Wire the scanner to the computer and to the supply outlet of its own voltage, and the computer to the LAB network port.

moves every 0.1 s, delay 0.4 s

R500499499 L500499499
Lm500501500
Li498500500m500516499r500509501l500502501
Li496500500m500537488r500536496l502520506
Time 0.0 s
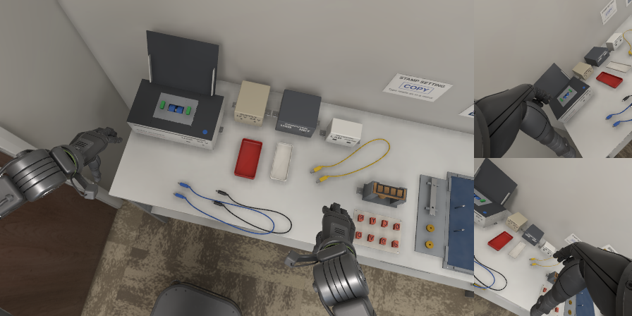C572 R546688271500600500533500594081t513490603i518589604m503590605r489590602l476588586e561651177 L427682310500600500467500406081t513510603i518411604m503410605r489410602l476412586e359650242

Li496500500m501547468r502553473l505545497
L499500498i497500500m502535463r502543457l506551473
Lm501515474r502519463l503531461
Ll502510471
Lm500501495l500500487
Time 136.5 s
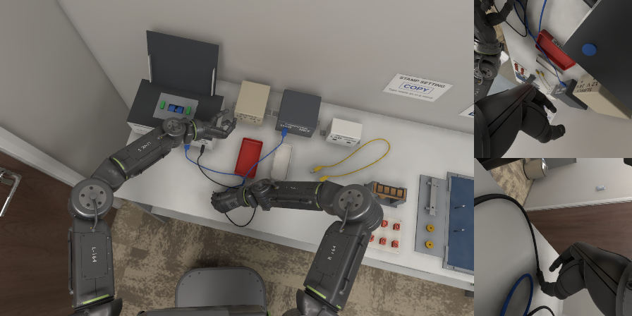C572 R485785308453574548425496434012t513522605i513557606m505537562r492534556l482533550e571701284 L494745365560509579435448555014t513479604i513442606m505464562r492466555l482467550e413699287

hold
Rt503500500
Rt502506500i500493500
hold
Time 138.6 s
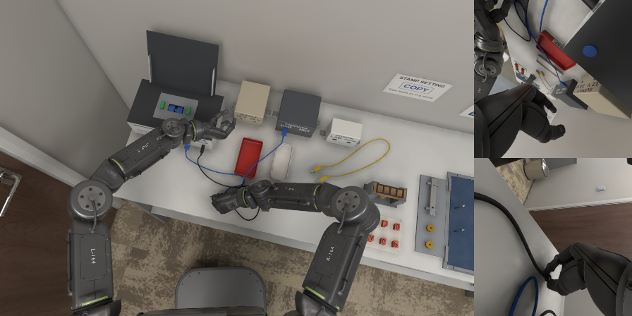C572 R484786308453574548426495433000t505531603i521541605m505537556r492534551l482533546e571703284 L494745365560509579434448555014t513479604i513442606m505464562r492466555l482467550e413699287

Rt506509498i502491497r500500499
Rt499501499i500499499m500500501r501500501l500499501
Rt499500500i500501500
Rt500500499i500502500r500500501
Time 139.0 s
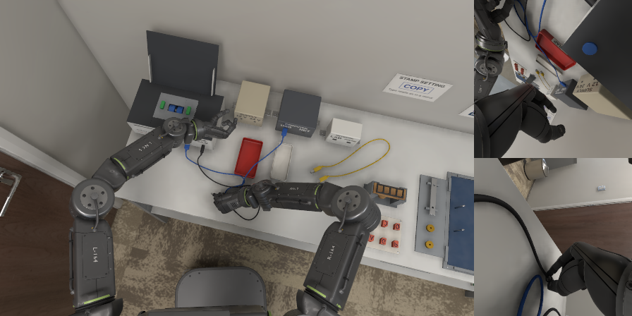C572 R485788308453574548425495434000t504529604i514544606m505537554r492533549l482534544e571703284 L495745366560509579435448555014t513479604i513442606m505464562r492466555l482467550e414699287

Rt501499500i500503500
Rt501499500i499504500
Rt505494500i499512500m500500502r500500502l500500501
Rt508493500i498515500m500499504
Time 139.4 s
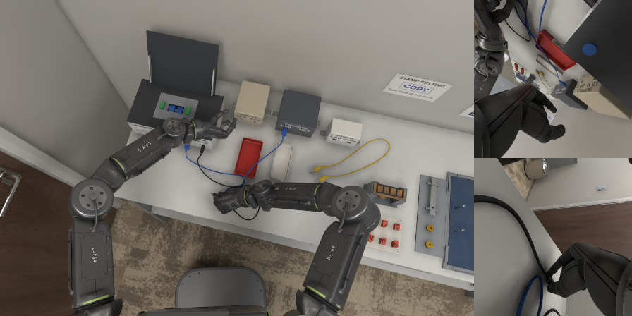C572 R485788308453574548425496434002t502526604i514544605m505537555r493533549l482533544e571703284 L494745365560509579435448555014t513479604i513442606m505464562r492466555l482467550e413699287

Rt508496500i499515500m500500504r500501504l500501503
Rt505500501i499511500m500500504l500500503
R499497499t503502501m500500503r499500503
R500491499t503506500i500499500l500499503
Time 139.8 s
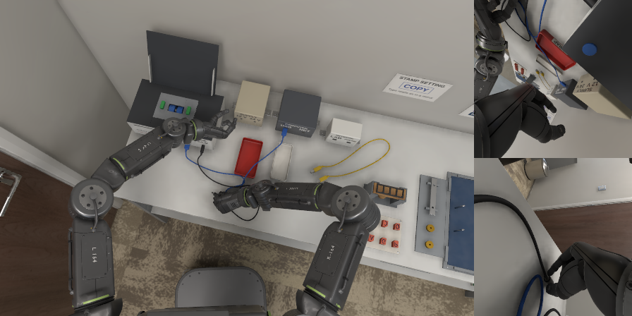C572 R485788308453574548425496434008t505523604i513550605m505537556r492533550l482533545e571703284 L494745365560509579435448555014t513479604i513442606m505464562r492466555l482467550e413699287

R500483499t503511498i501490499m500500499r499500500l501500500
R500475499t502515495i502484497m500500497r500500497l501501498
R499472499t500497501i500501501m500500501r500500501l500500501
R499475499t500493502i500505502
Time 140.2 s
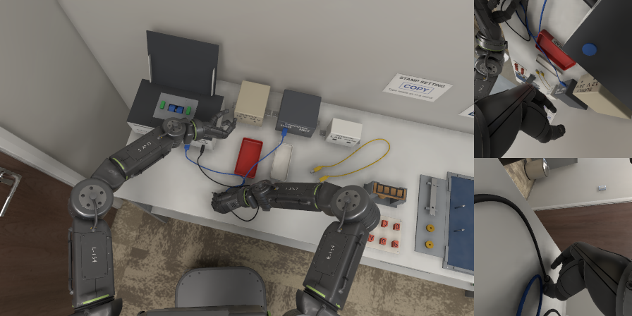C572 R485788308453574548425496434016t511521605i512563605m506536561r492534554l482533548e571703284 L494745365560509579435448555014t513479604i513442606m505464562r492466555l482467550e413699287

R499482499t499490502i499504502m500500502r500500502l500500501
Rm500500501l500500501
R500496499t500498500
hold
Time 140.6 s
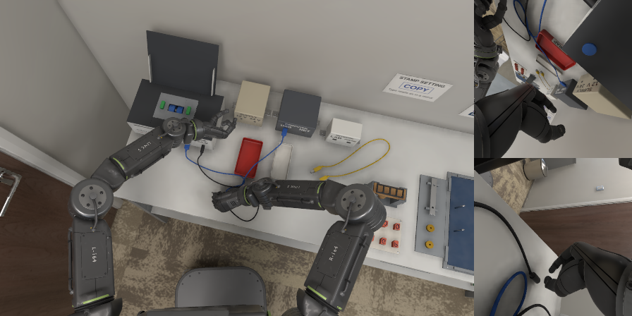C572 R485780308453574548425496434004t513529603i513555604m506536560r491534554l482533549e572697284 L494745365560509579435448555014t513479604i513442606m505464562r492466555l482467550e413699287

hold
hold
R500501499500496500500
R500502500500493500500
R501504501500489500500
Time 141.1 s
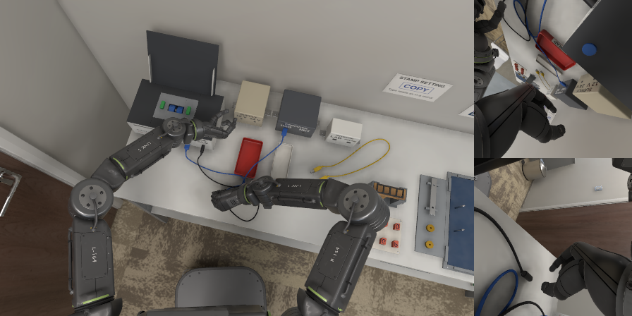C572 R485776308453574548425496434012t512522604i513557605m506536562r491534555l482533550e572693283 L494745365560509579435448555014t513479604i513442606m505464562r492466555l482467550e413699287

R501506502500486500500
R501508502501484500500e487506507
R501509502501484500500e490512506
R501512502500486500500e492517505
R501514502500488500500e492520505
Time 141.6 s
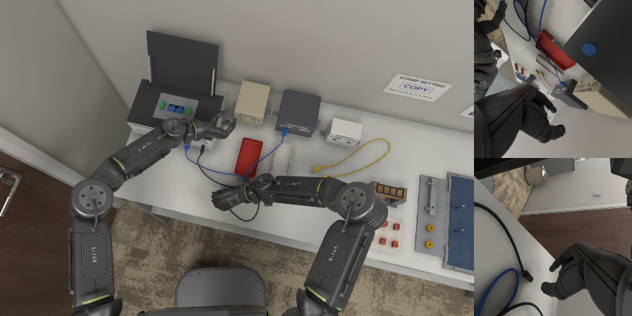C572 R485777308450574544430496429012t512522604i513557605m506536562r491534555l482533550e570692284 L494745365560509579435448555014t513479604i513442606m505464562r492466555l482467550e413699287

R501518501500492500500e495524503 Le502503501
R500519500e499523500
R500516499e501521499
R500512499e502516498
